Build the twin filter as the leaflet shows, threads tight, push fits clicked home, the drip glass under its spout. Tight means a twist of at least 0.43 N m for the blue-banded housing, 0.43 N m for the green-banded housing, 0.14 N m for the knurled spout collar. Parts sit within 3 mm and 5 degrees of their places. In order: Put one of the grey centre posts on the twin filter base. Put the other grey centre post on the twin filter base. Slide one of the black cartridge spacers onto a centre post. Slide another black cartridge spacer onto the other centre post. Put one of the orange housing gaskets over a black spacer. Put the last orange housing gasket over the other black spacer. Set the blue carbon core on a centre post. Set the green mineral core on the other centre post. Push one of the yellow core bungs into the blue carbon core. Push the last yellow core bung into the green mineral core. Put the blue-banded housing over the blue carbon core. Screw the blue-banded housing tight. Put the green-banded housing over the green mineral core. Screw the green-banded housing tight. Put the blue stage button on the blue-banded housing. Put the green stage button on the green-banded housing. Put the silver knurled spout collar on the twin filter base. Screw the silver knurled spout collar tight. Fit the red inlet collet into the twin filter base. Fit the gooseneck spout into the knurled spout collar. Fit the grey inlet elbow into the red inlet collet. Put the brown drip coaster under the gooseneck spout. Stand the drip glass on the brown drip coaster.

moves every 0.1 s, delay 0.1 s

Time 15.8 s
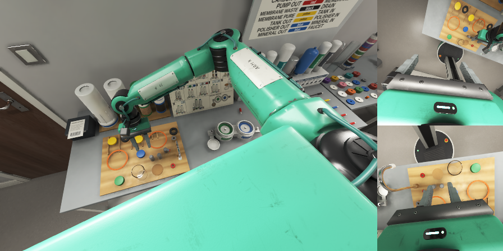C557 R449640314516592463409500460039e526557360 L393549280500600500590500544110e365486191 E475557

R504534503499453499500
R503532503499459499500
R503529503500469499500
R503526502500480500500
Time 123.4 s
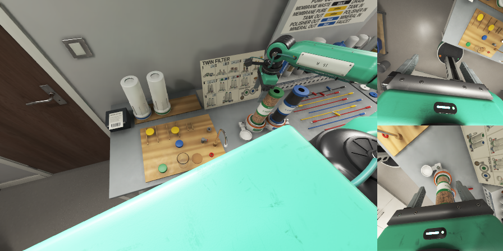C557 R576621377501600499509501600081e642550309 L392548281500600500590500544110e364487192 E475557

R440524493501495500500e472503544
R440524490501494501500
R440524490501494501500
R440526488500494501500
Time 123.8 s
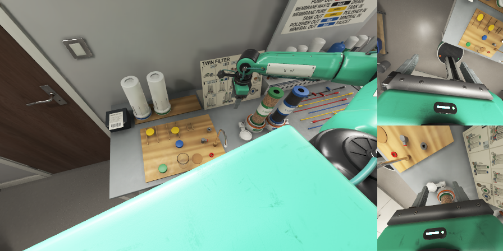C557 R550632374501600500501500600064e631552327 L392549280500600500590500544110e364487192 E475557

R440525487500494501500
R441525486500494501500e453513538
R441525486500494500500
R441525487501494501500
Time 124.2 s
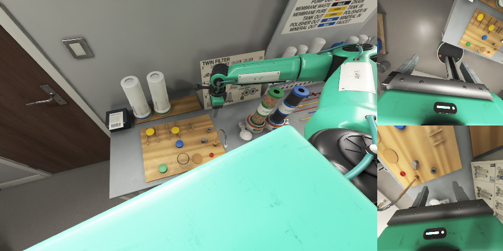C557 R525643368501600499492501600064e614558343 L393549280500600500590500544110e364487192 E475557

R441526487500494501500
R441526488500494501500
R441526490500494501500e441519521
R445525491501495501500
